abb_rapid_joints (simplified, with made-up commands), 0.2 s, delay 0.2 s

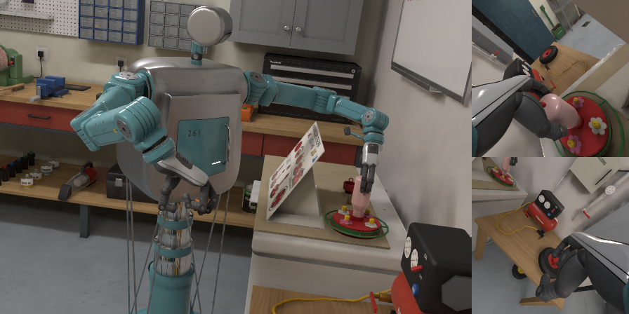R joints 82 43 -44 51 87 -88 -50, 601 -379 261, 0 0 -100, 61 79 0, 26, tips 16 18 107, 16 75 108, 6 44 74. L joints 64 76 -61 93 104 -59 -36, 476 401 164, -2 1 -100, -70 71 2, 65, tips 15 -7 124, 24 -87 126, 6 -87 126. Torso joints 355. Base. Camera 1360 -918 682, -72 62 -29, 62 77 10
T_ROB_R: MoveAbsJ [82.1,43.4,-43.8,50.6,87.0,-87.6,-50.1], v10, fine, tool0;
T_ROB_R: g_MoveTo 26.0;
T_ROB_R: Set_thumb [16.2,18.5,106.7];
T_ROB_R: Set_index [16.2,75.3,107.9];
T_ROB_R: Set_middle [6.5,43.8,73.8];
T_ROB_L: MoveAbsJ [64.3,76.5,-60.8,93.1,103.6,-59.4,-36.2], v10, fine, tool0;
T_ROB_L: g_MoveTo 65.1;
T_ROB_L: Set_thumb [15.2,-6.8,124.3];
T_ROB_L: Set_index [23.8,-86.7,125.6];
T_ROB_L: Set_middle [6.4,-87.1,125.5];
Set_torso [354.7];
Set_base [0.0,0.0,0.0];

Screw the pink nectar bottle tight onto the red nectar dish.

T_ROB_R: MoveAbsJ [82.0,43.5,-43.8,50.7,87.0,-87.5,-50.0], v10, fine, tool0;
T_ROB_R: g_MoveTo 25.8;
T_ROB_R: Set_thumb [16.1,18.6,106.7];
T_ROB_R: Set_index [15.9,75.4,107.9];
T_ROB_R: Set_middle [6.5,43.8,73.9];
T_ROB_L: MoveAbsJ [62.7,81.8,-62.5,106.5,81.0,-49.9,6.6], v300, fine, tool0;
T_ROB_L: Set_thumb [14.9,-5.9,124.2];
T_ROB_L: Set_index [23.6,-86.6,125.7];
T_ROB_L: Set_middle [6.4,-86.4,125.5];
Set_base [-0.1,0.1,0.0];
